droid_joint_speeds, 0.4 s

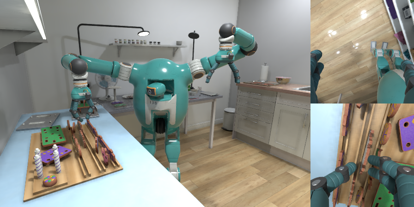R joints 91 87 -77 103 102 -86 78, 446 -361 138, 0 0 -100, 75 -66 0, 18, tips 0 -18 145, 12 17 147, -12 17 147. L joints 138 99 -99 121 -57 100 -41, 317 314 299, 0 0 -100, 0 -100 0, 126, tips 0 75 145, 12 -74 147, -12 -74 147. Torso joints 477. Base. Camera 1250 3 414, -97 -3 -25, -3 100 0

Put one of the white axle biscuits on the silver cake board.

[-0.14, 0.04, -0.05, -0.01, -0.07, 0.15, 0.49, 0.85, 0.000, 0.000, 0.000, 0.000, 0.000, 0.000, 0.000, 0.000, 0.000, 0.00, 0.00, 0.00, 0.00, 0.00, 0.00, 0.00, 0.00, 0.000, 0.000, 0.000, 0.000, 0.000, 0.000, 0.000, 0.000, 0.000, 0.000, 0.000, 0.000, 0.000]
